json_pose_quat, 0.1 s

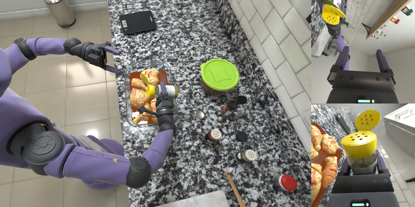R 442 -256 194, 73 69 6, 17 -26 95, 53. L 378 -111 328, 21 -98 0, 33 7 94, 68. Camera 141 -431 828, 34 22 -92, 57 -82 1
{"right": {"position": [0.442, -0.256, 0.194], "rotation": [0.182, 0.365, 0.581, 0.705], "gripper": 0.053}, "left": {"position": [0.378, -0.111, 0.328], "rotation": [0.706, 0.679, 0.194, -0.049], "gripper": 0.068}}

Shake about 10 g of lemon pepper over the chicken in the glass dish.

{"right": {"position": [0.451, -0.263, 0.201], "rotation": [0.304, 0.226, 0.661, 0.648], "gripper": 0.044}, "left": {"position": [0.378, -0.110, 0.328], "rotation": [0.707, 0.679, 0.193, -0.049]}}
